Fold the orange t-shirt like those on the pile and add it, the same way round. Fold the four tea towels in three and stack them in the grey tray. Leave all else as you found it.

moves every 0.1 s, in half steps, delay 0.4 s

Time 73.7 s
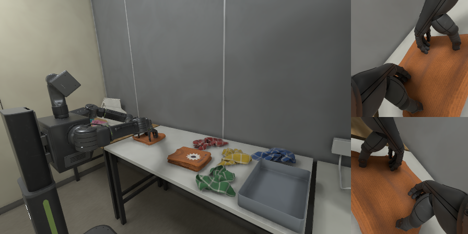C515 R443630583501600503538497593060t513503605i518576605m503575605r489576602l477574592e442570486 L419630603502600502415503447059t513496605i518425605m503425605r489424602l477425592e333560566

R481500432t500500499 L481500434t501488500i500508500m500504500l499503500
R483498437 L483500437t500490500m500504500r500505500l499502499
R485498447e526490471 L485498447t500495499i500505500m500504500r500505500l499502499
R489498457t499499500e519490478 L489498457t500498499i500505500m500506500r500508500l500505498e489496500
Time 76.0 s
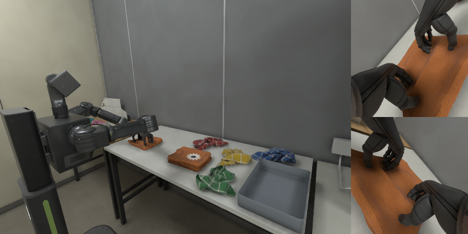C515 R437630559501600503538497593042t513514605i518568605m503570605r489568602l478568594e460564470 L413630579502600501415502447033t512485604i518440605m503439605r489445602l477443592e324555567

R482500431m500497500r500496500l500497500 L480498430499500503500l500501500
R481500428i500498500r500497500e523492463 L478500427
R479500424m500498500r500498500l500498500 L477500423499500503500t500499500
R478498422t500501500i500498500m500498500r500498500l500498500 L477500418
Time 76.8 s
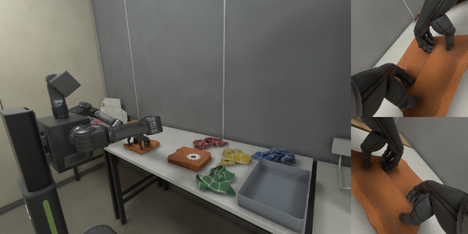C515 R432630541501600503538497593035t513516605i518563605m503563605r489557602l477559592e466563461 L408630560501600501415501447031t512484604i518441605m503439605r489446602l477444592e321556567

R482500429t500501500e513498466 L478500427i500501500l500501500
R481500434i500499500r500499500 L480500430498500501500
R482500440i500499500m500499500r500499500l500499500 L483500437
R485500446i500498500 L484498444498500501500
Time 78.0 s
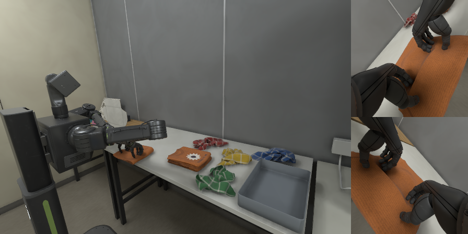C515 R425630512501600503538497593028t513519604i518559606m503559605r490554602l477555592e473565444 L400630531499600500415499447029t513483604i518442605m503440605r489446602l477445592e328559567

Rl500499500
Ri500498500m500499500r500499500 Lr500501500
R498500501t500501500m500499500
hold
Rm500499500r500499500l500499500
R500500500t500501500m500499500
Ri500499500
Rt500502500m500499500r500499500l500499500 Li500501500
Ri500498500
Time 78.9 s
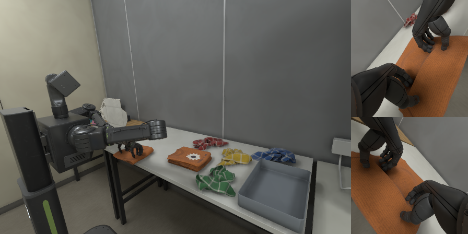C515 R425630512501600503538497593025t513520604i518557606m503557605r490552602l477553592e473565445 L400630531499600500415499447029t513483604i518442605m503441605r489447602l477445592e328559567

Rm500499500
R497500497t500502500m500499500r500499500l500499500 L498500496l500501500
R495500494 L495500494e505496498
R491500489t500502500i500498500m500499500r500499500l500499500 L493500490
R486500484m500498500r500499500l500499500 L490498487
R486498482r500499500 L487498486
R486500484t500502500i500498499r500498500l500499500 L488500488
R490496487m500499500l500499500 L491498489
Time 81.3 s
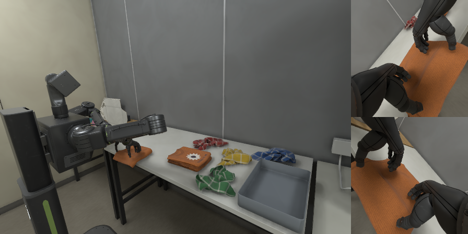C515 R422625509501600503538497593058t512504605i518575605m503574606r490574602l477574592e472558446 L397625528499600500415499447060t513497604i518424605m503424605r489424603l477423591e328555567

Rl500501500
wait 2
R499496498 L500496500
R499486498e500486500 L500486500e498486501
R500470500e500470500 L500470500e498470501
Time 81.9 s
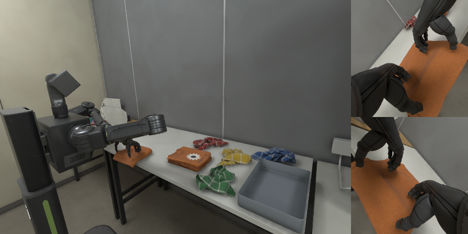C515 R422625509501600503538497593061t512502605i518576605m503576606r490576602l477577591e472558446 L397625528499600500415499447060t513497604i518424605m503424605r489424603l477423591e328555567

R500452500e500454500 L499452498e498454501
R499438498e499442498 L499438498e496444502
R499434498e501440497 L499434498e496440500
R499440498e499444498 L499440498e496446502
R499446498e500448500 L497444499e498446501
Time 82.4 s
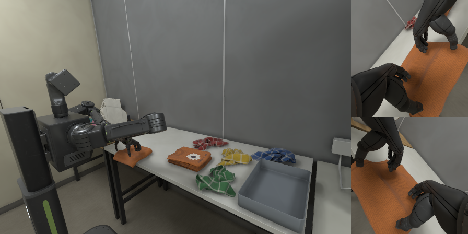C515 R422621509501600503538497593061t512502605i518576605m503576606r490576602l477577591e472554445 L397621528499600500415499447060t513497604i518424605m503424605r489424603l477423591e327551567

R499444498e500446500 L497442499e498444501
R499440498e500442500 L499440498e500440500
R497444499e500444500 L499444498e503444501
R497442499e501444502 L499444498e500444500
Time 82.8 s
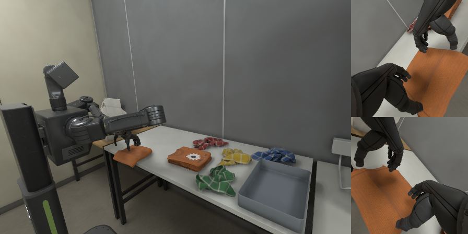C515 R422612509501600503538497593061t512502605i518576605m503576606r490576602l477577591e472547445 L397612528499600500415499447060t513497604i518424605m503424605r489424603l477423591e327544567

R497444499e501444502 L499444498e500444500
R499444498e500446500 L499446498e500446500
R499450498e500448500 L499448498e500448500
R499458498e501456502 L499458498e500456500
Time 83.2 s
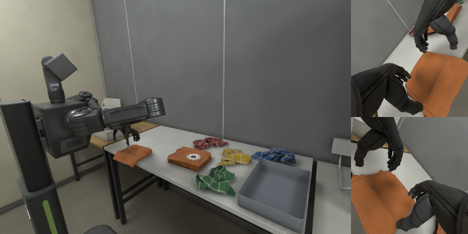C515 R422603509501600503538497593061t512502605i518576605m503576606r490576602l477577591e472538445 L397603528499600500415499447060t513497604i518424605m503424605r489424603l477423591e327535567

Re499470503 Le503470501
hold
L497496499
hold
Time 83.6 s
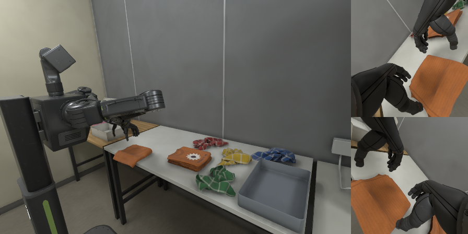C515 R422594509501600503538497593061t512502605i518576605m503576606r490576602l477577591e472527445 L397594528499600500415499447060t513497604i518424605m503424605r489424603l477423591e327524567

hold
R497510493509502500500t500495500i500505500m500505500r500506500l500505498 L494510496501498488500t500503500i500497500m500496500r500497500l500497499
R496522486520506500500i500506500m500506500 L489522494504494479500t500506500i500494500m500494500r500494499l500495498
R493538479529508500500 L482540493504492470500
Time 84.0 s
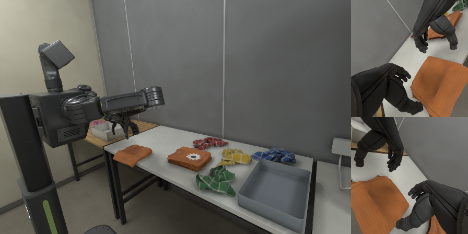C515 R422593509501600503538497593061t512502605i518576605m503576606r490576602l477577591e472526445 L397593528499600500415498447060t513497604i518424605m503424605r489424603l477423591e328523567

R490548474531508501500 L478550490504492465500
R489558470533508501500t500499500 L475558489505492463500
R488562468533508501500 L475562487505492463500
R490562467533508501500 L472560486505492463500e450604485
R488558468533508501500e488594448 L472558486506492464500e441608476
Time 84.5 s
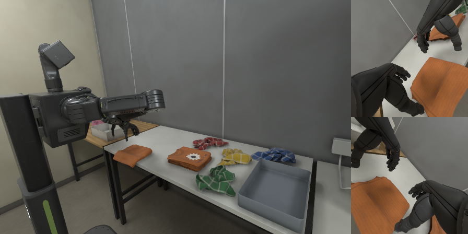C515 R421596508501599511540490591071t512498605i518581605m503581606r489581602l477582589e473531444 L396596528507600501417507445070t513502604i518419605m503419605r489419602l477419589e325528567

R489554470532506499500e482596440 L472554486509492465500e438606469
R487552471533506496500e474600431 L474552485511492466500e441600467
R489548470534506493500e469594431 L474548485512494468500e445588461
R489546470534506492500e465586432 L473546484512494468500e448580457
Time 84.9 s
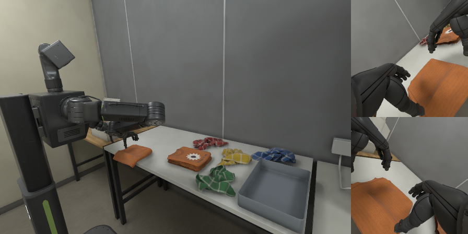C515 R420606503501595530544472585073t512497605i518582605m503582606r489582602l477582589e473548437 L393606526529596505423527442072t513503604i518418605m503419605r489418602l477418589e317548566

R489544470534506492500e462576438 L473544484514494467500e450574457
R487544471533506490500e460570444 L473544484514494467500e455568452
R488542473534506492500e457564447 L476542485515494469500e459564453
R489540474534506492500e456560450 L477540484513494470500e463560451
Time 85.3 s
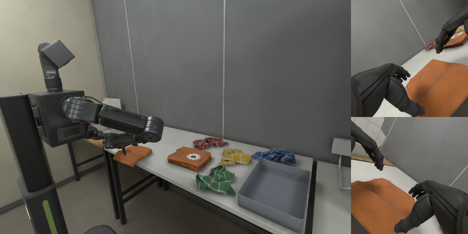C515 R418614500504589545547459578073t512497605i518582605m503582606r489582602l477582589e470560429 L390614524544589511431541441072t513503604i518418605m503419605r489418602l477418589e310560561

R490538478532504492500e453556453 L480538485513494470500e466558449
R489536481531504491500e452552456 L483536486513496470500e466554447
R491534484528502490500e455546463 L486534489516498471500e471546449
R492532486527498488500e458540469 L487532490517502475500e475540454
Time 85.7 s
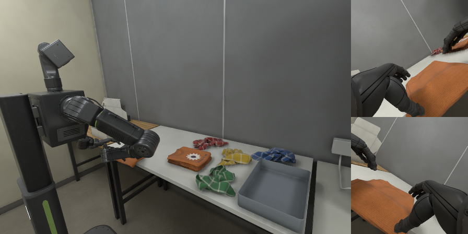C515 R417621496510579560547443568073t512497605i518582605m503582606r489582602l477582589e463572419 L386621522558579519441557442072t513503604i518418605m503419605r489418602l477418589e302571554

R492530488525496487500e463534475 L489530490516504477500e479534459
R493528490524496485500e464530479 L490528491517506479500e485530461
R494526492522496486500e463528481 L492526492517506479500e487528462
R494526492522496486500e464528483 L493526494518504481500e490528463
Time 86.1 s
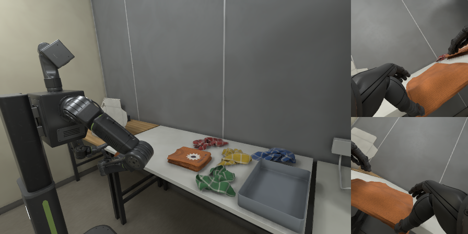C515 R416626493515567572545430556073t512497605i518582605m503582606r489582602l477582589e456581412 L384626520569567527453570446072t513503604i518418605m503419605r489418602l477418589e297580546

R495524494522494486500e465526485 L493522494518504481500e492528462
R498520495522494486500e466524487 L496520495518504481500e494526463
R501516502517496488500e473520493 L501516502513504485500e496520471
R507512506e481514496 L505514506509502490500e499514478
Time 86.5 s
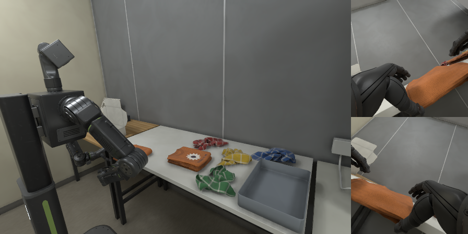C515 R415631492518554582538419545073t512497605i518582605m503582606r489582602l477582589e449587407 L383631519578554531462581455072t513503604i518418605m503419605r489418602l477418589e294586538

R507508506 L506508508
hold
hold
hold
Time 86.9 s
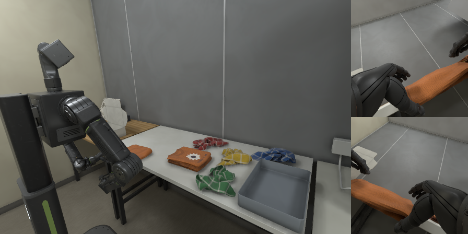C515 R415634492519543588530412536073t512497605i518582605m503582606r489582602l477582589e444591406 L383634519584543534469588464072t513503604i518418605m503419605r489418602l477418589e293590533

hold
R500502500502500499500t500494499i500506500m500506500r500507500l500505497 L500502500t500504500i500496500m500495500r500495500l500496498
R501504502t500493499i500507499m500508500l500506497e491506495 L500504500502500499500t500507499i500494499m500492500r500493501l500494497e496504491
R502504504504500498500r500507500e486508493 L503504501i500494499r500493500e494506487
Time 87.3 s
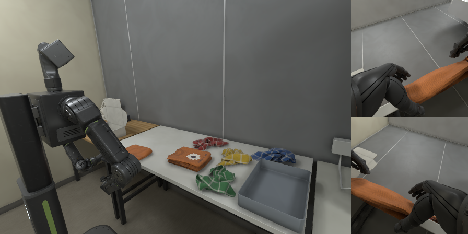C515 R416635493519542589530411536073t512497605i518582605m503582606r489582602l477582589e443591406 L383635520584542534471589465072t513503604i518418605m503419605r489418602l477418589e293590532

R504506505e485508491 L503506503e493508485
R504506505i500501500e487508495 L504506505502500499500t500502500e496508486
R505506506501500497500e489506496 L506504508503500497500e497508488
R509504511501500497500e490506498 L509504511e500506489
R514502516e490506498 L514502516e500506491
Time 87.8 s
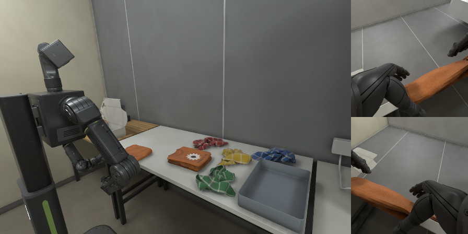C515 R416636493520541589529411534081t512490603i518588604m503589606r489590602l477587586e442592405 L384636521584541534471589465081t513510603i518411604m503411605r489410602l477412586e293591531

R518502520502500499500e488506499 L518502520502500499500e500506489
R521502523502500499500e487508499 L520502526502500499500e500508489
R522502525e487508501 L523502527e501508488
R523498527501500497500e491506504 L522500525502500499500e505508491
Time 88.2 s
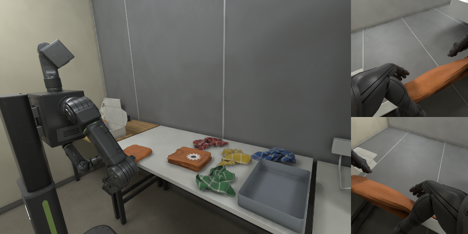C515 R418636495520540589528410534081t512490603i518589604m503590606r489590602l477588586e440593404 L385636522585540535472590466081t513511603i518411604m503411605r489410602l477412586e293592529

R521498523e493506503 L520498524e503506492
R518496520e495504502 L516496521e502504495
R514494516 L514494518
R513490514 L513490514
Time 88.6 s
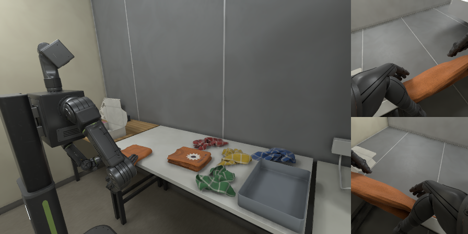C515 R421637499520539590528410533081t512490603i518589604m503590606r489590602l477588586e438594404 L389637527585539535472590467081t513511603i518411604m503411605r489410602l477412586e293593527

R509488511 L509488511
R508486508 L506486508
R501484502 L502484504
R499480498 L499480498
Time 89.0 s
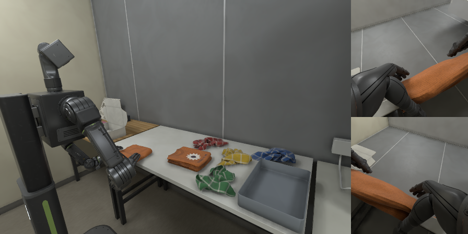C515 R424636502520539590527410533081t512490603i518589604m503590606r489590602l477588586e438595405 L391636530585539535472590467081t513511603i518411604m503411605r489410602l477412586e293594527

R496478495 L495476494
R495476494 L494476492
R496476495 L495476494
R497476497 L497478497
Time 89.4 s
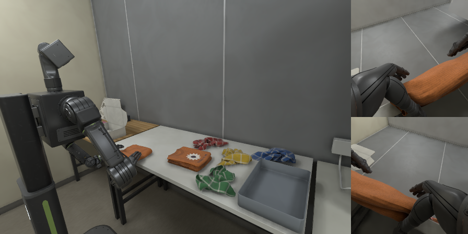C515 R425634504520539590527410533081t512490603i518589604m503590606r489590602l477588586e439594405 L392634531585539535472590467081t513511603i518411604m503411605r489410602l477412586e293593528

R499478498501500502500 L499478498
R499478498 L500478500498500501500
R499482498 L499480498
R499484498498500501500 L497484499
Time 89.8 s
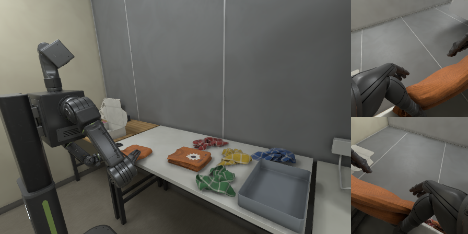C515 R424631503520539590527410533081t512490603i518589604m503590606r489590602l477588586e440593403 L392631530585539535472590467081t513511603i518411604m503411605r489410602l477412586e291592528

L499490498
hold
hold
hold
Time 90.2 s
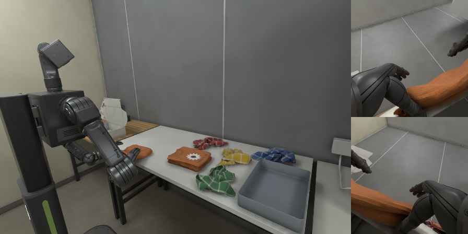C515 R424627503520539590528410533081t512490603i518589604m503590606r489590602l477588586e441592402 L392627530585540535472590466081t513511603i518411604m503411605r489410602l477412586e290591529

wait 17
R497500497t500509501i500495501m500495500r500495500l500497502 L497500497t500491501i500504501m500505500r500506500l500503502
R496500495
R496502495i500494501l500496502 L494502496t500492501i500506501m500505500r500506500l500503502
R496502495t500505500i500495500m500496500r500496500l500496502 L496502495t500494500i500506500m500505500r500506500l500504502
R498504495t500505500i500495500m500496500r500496500 L496504495t500494500m500505500r500506500l500504502
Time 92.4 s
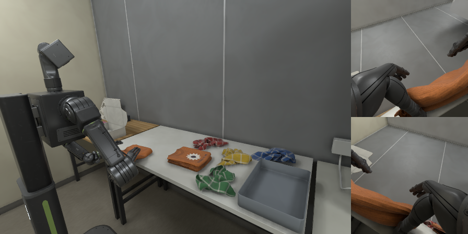C515 R424627503520540589528410534081t512490603i518589604m503589606r489590602l477588586e441591401 L392627530585540535472590466081t513511603i518411604m503411605r489410602l477412586e289590529

Rt500506500i500496500m500496500r500496500 Lt500494500i500504500m500505500r500506500
R498504495t500506500i500496500m500496500r500496500l500499501 L497504497t500494500i500505500m500505500r500506500l500503501
Rt500507500i500495500m500496500r500496500l500498501 L496502495t500493500i500505500m500505500r500506500l500503501
R496504495t500506500m500496500r500496500l500497501 L496504495t500494500i500504500m500505500r500506500
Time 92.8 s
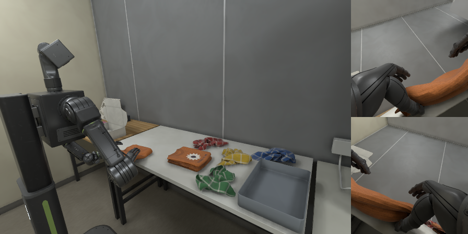C515 R424627502520540589528410534069t513500604i518581606m503583606r489584602l477583588e441591401 L391627530585540535472590466069t513500604i518420606m503418605r489419602l476417588e289590529

Rt500505500i500496500m500495500r500496500l500496502 Lt500495500i500505500m500505500r500505500l500505502
R496504495t500504500i500495500m500495500r500496500l500495502 L497504497t500496500i500505500m500505500r500506500l500510502
Rt500504500m500495500r500496500l500495501 L497502497t500496500i500504500m500505500r500505500
R496504495t500504500i500495500m500495500r500496500l500495501 L496504495i500505500m500505500r500505500
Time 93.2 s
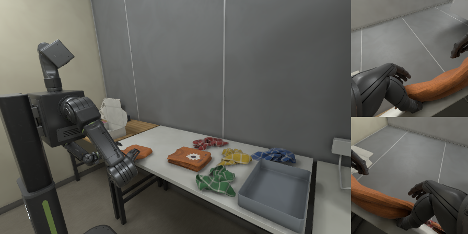C515 R424628502520540589528410534057t513507604i518575605m503578606r490579602l477580590e441591401 L391628529585540535472590466055t513493604i518425605m503424605r489426602l477421590e289591529

Ri500495500m500495500r500495500l500496500 Lt500497500i500505500m500505500r500505500l500503500
R496504495t500503500i500495500m500495500r500495500l500496500 L496504495t500497500i500505500m500505500r500505500l500503500
Rt500503500i500495500m500495500r500495500 Lt500496500i500505500m500505500r500505500l500503500
R497504497t500503500i500495500m500495500r500495500l500496500 L496504495t500496500i500505500m500505500r500505500l500503500
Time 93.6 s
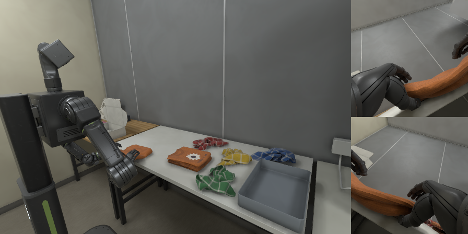C515 R423628502520540589528410534048t513511604i518570605m503573606r490574602l477574592e440592401 L391628529585540535472590466046t513488604i517430605m503429605r489432602l477430592e289591529

R497506497t500503500i500495500m500494500r500495500 L498506495t500496500i500505500m500505500r500505500l500504500
R496506495t500503500i500495500m500494500r500495500l500497500 L498506495t500496500i500505500m500505500r500504500
R496506495t500504500i500494500m500494500r500495500l500497500 L496508495t500496500i500505500m500505500r500504500l500504500
R496506495i500494500m500494500r500494500l500496500 L496508495t500496500i500505500m500505500r500504500l500504500
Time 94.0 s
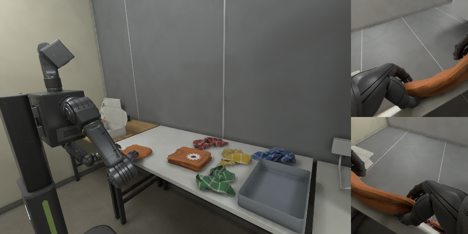C515 R423629501520540589528410534038t513515604i518565605m503567606r490569602l477569592e440592401 L390629529585540535472590466037t513485604i517436605m503436605r489438602l476434592e289591528

R496508495t500504500i500494500m500494500r500494500 L496508495t500496500i500506500m500505500r500504500l501504500
R496508495t500504500i500494500m500494500r500494500l500496500 L496506495t500496500i500506500m500505500r500504500l501505500
R496508495t500504500i500494500m500494500r500494500l500496500 L497506497t499495500i500506500m500505500r500504500l500505500
R497506497t500505500i500494500m500494500r500494500l500496500 L497506497i500506500m500505500r500504500l500506500
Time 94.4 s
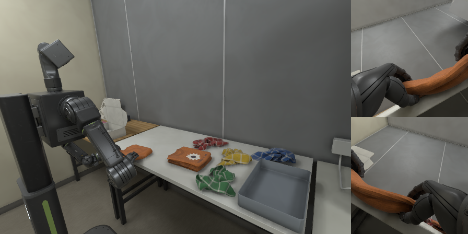C515 R422630501520540589528410534028t513518605i518558606m503560606r490562602l477565592e440592401 L390630528585540535472590466026t513481605i517442605m503442605r489444602l476438592e289591528

R497506497i500494500m500494500r500494500l500496500 L497506497t500495500i500506500m500505500r500505500l500506500
R498506496t499505500i500493500m500494500r500494500l500495500 L498506495t500494500i500507500m500505500r500505500l500506500
R498506495t499506500i500493499m500493499r500494500l500495500 L498506495t500494500i500507499m500505500r500505500l500506500
Rt500506500i500492498m500493499r500494499l500495500 Lt500492499i500509498m500506500r500505500l500506500
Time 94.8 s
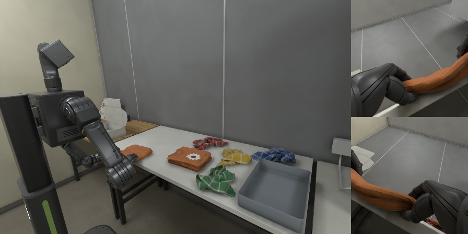C515 R422631500520540589528410534017t513522605i518551606m503553606r490555603l477560592e439593401 L389631528585540535472590466015t513476605i517449606m503448605r489449602l477444592e289592527

Rt500508499m500493499r500493499l500494500 Lt500495499m500506500r500506500l500506499
Rt500504499i499495499m500492499r500493499l500494500 Li500504499m500507499r501506500l500506499
Rt500511497i499494498m500495498r500492499l500492500 Lt500491498i499505498m500503498r501506499l500505500
Rt501521494i498489496m501493496l500490500 Lt501482495i499509497m501505497
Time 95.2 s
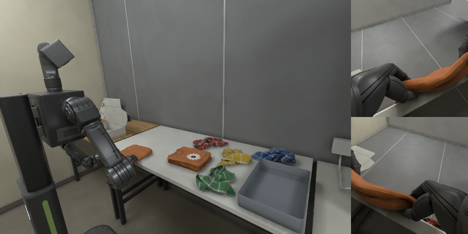C515 R422633500520540589528410534008t513525606i518545606m503546606r490548603l477554592e439593401 L389633527585540535472590466009t513475606i518454607m503453606r489454602l477452592e290592527

Rt503529489i498486494m501491494r501494497 Lt502473491i498513495m501507496r501506497
Rt503530488i498485493r502493497 Lt503469488i498516493m501509495
hold
Rm502490495 Lt503471488
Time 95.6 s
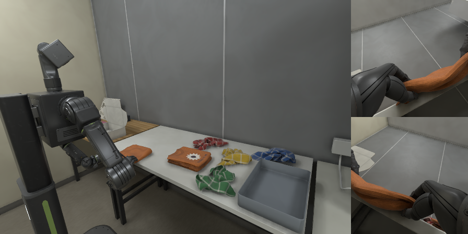C515 R421632500520540589528410534007t512524606i518543606m503544608r489544604l477547592e439593401 L389632527585539535472590467008t513476606i518455606m503456607r489457604l476458592e290592527

hold
hold
R501496502495500504500 L501494502495500504500
R501488502491500509500 L501486502491500509500
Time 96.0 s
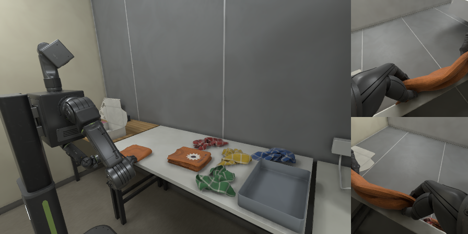C515 R421632500520540590528410534005t513527605i520544606m502545607r488544604l477540592e439593401 L389632527585539535472590467005t513473606i519455606m504456606r489457604l476460592e290592527

R503478503488500512500 L503476503485500511500
R502470504486500513500 L503468503485500511500
R502462505486500513500 L504462505485500511500m500508496
R502458505486500513500 L504458505486500513500
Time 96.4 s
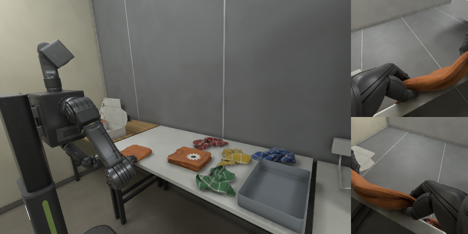C515 R422632500520542589529411535005t513527605i520544606m503545607r488543604l477539592e439592401 L389632527584542534470589465005t514473606i521455606m504456606r489457603l476460592e289592527

R503456507486500513500 L506456504486500513500
R506454508486500513500 L507456506486500513500
R509454509484500514500 L509454509484500514500
R512452512481500517500 L510454513481500515500
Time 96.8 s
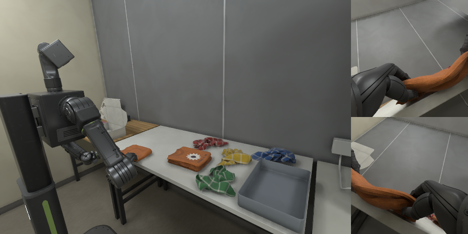C515 R422628500517549585535416541004t514527605i520544606m503544607r489541603l477539592e441590398 L390628528582549531466584458005t514473606i521455606m504456606r489458603l476460592e286589529

R514452516480500518500 L514450518480500518500
R518448520478500521500 L518450520478500519500
R520448524477500521500 L521448523476502520500
R522446525477498521500 L522448525476502520500
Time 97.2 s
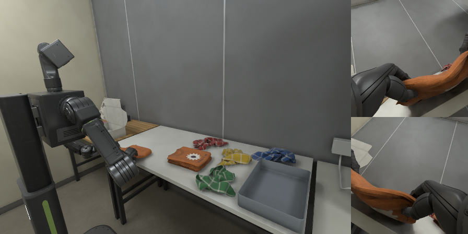C515 R423621502513558581541423548004t514527605i520544606m503543606r489540603l477539592e444587396 L391621529577557527459577451005t514473606i521455606m503456606r489459603l476460592e283586531

R523448527476498520500 L523448527476502520500
R523450527476500520500 L523450527477500521500
R524452529476500520500e544468540 L524452529477500521500e531466550
R525454531477500521500e546466543 L526454528477500521500e535466550
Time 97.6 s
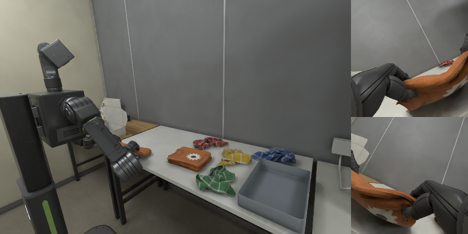C515 R426614505506568573549434557004t513527605i520544606m503543606r489540603l477539592e448583396 L394614533571568519452566442005t514473606i521455606m503457606r489459603l476460592e282582535

R527456532477500521500 L527456532476500520500e538464551
R528460533477500521500 L528460533476500520500
R528460533476500520500 L528460533476500520500
R527460532476498520500 L527460532477500521500
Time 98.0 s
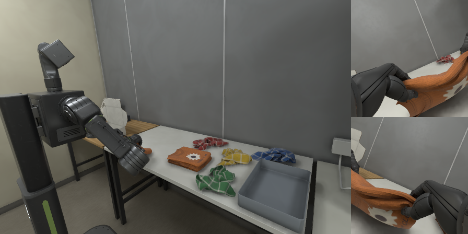C515 R430605510497579562556450566004t513526605i520544606m503543606r489540603l477539592e456578402 L398605538562578507444550434005t514474606i521456606m503457606r489459603l476460592e287576544

R524458529476500520500 L526458528477500521500
R522456525477500521500 L522456525477500521500
R518452520480500518500 L517452519478502519500
R514448516483500516500 L515446515481502515500
